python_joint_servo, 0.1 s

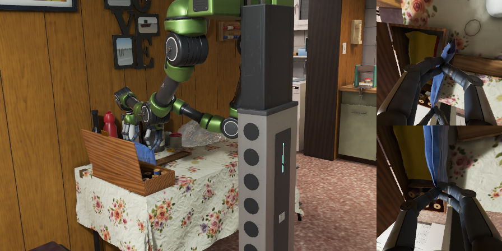R joints -17 7 106 49 -88 122, 487 24 150, 1 24 -97, -7 -97 -24, 0, tips 0 -6 145, 12 5 147, -12 5 145. L joints -18 40 63 25 -95 108, 662 12 150, 2 24 -97, -7 -97 -24, 0, tips 0 12 143, 12 0 145, -12 -1 145. Torso joints 634. Base. Camera -790 1243 647, 64 -74 -22, -76 -65 -3
right.servo_j([-0.304, 0.130, 1.856, 0.850, -1.541, 2.122])
right.gripper.move(0.000)
right.move_thumb(0.000, -0.006, 0.145)
right.move_index(0.012, 0.005, 0.147)
right.move_middle(-0.012, 0.005, 0.145)
left.servo_j([-0.322, 0.693, 1.091, 0.441, -1.650, 1.886])
left.gripper.move(0.000)
left.move_thumb(0.000, 0.012, 0.143)
left.move_index(0.012, 0.000, 0.145)
left.move_middle(-0.012, -0.001, 0.145)
torso.move(0.634)
base.move(0.000, 0.000, 0.000)

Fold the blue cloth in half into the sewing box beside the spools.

right.servo_j([-0.375, 0.156, 1.774, 0.852, -1.433, 2.116])
right.move_thumb(0.000, 0.014, 0.133)
right.move_index(0.012, -0.014, 0.137)
right.move_middle(-0.012, -0.010, 0.138)
left.servo_j([-0.270, 0.680, 1.080, 0.410, -1.663, 1.827])
left.move_thumb(0.000, -0.005, 0.135)
left.move_index(0.012, 0.012, 0.138)
left.move_middle(-0.012, 0.012, 0.138)
